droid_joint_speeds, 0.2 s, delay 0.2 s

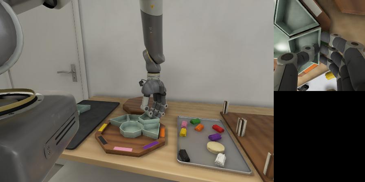R joints 52 48 23 101 -39 43 34, 524 -307 884, 1 1 -100, 53 -85 -1, 0, tips 0 -11 175, 30 9 178, 0 9 177, -30 10 178. Torso joints 832. Base. Camera -155 -222 1193, 96 -1 -27, -2 -100 -2

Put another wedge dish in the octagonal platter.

[-0.02, 0.06, -0.03, -0.02, 0.00, -0.05, 0.03, 1.00, 0.000, -0.105, 0.050, 0.000, 0.065, 0.025, 0.000, 0.055, 0.020, 0.000, 0.060, 0.025, 0.000, 0.000, 0.000, 0.00]
